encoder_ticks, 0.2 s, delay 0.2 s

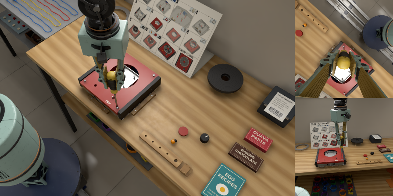R joints 92 11 125 0 44 -76, 11 -529 227, 0 0 -100, 27 96 0, 30. Torso joints 75. Base. Camera -534 -585 947, 54 -6 -84, -12 -99 0
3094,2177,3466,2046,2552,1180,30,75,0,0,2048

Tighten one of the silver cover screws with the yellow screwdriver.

3093,2177,3469,2044,2548,824,20,75,0,0,2048
